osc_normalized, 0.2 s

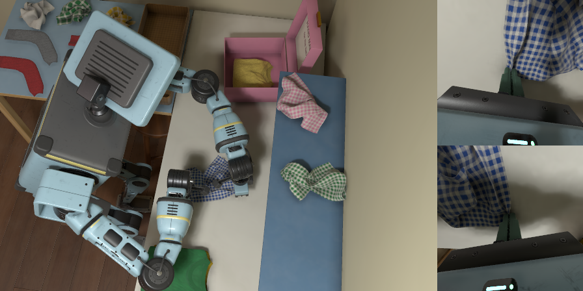R 364 -101 795, 0 2 -100, 25 -97 -2, 2. L 561 -32 795, 2 1 -100, -24 97 0, 2. Base. Camera 578 -639 2399, -7 43 -90, 99 13 -1

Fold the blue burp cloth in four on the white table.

[0.008, -0.016, 0.093, 0.006, -0.012, 0.154, 1.00, -0.018, 0.055, 0.082, 0.002, 0.002, 0.155, 1.00, 0.000, 0.000, 0.000]
